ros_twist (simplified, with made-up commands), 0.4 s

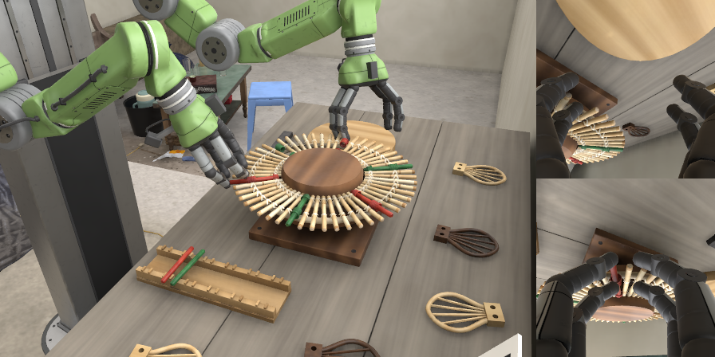R 454 -31 112, 36 30 -88, -64 77 0, 15, tips 19 -15 147, 18 16 146, -18 16 146, -18 -16 146. L 574 258 99, 25 -19 -95, 59 81 0, 99, tips 18 58 147, 18 -57 147, -18 -58 147, -18 57 146. Base. Camera 929 -579 537, -50 69 -52, 82 57 -4

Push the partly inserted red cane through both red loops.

right_twist: {linear: {x: 0.016, y: 0.013, z: 0.000}, angular: {x: 0.00, y: 0.00, z: 0.00}}
right_gripper: {position: 0.018}
right_thumb: {thumb_x: -0.001, thumb_y: -0.003, thumb_z: 0.000}
right_index: {index_x: 0.000, index_y: 0.000, index_z: 0.000}
right_middle: {middle_x: 0.000, middle_y: 0.000, middle_z: 0.000}
right_ring: {ring_x: 0.000, ring_y: -0.004, ring_z: 0.001}
left_twist: {linear: {x: -0.003, y: -0.002, z: 0.002}, angular: {x: 0.00, y: 0.00, z: 0.00}}
left_gripper: {position: 0.099}
left_thumb: {thumb_x: 0.000, thumb_y: 0.000, thumb_z: 0.000}
left_index: {index_x: 0.000, index_y: 0.000, index_z: 0.000}
left_middle: {middle_x: 0.000, middle_y: 0.000, middle_z: 0.000}
left_ring: {ring_x: 0.000, ring_y: 0.000, ring_z: 0.000}
cmd_vel: {linear: {x: 0.000, y: 0.000}, angular: {z: 0.000}}
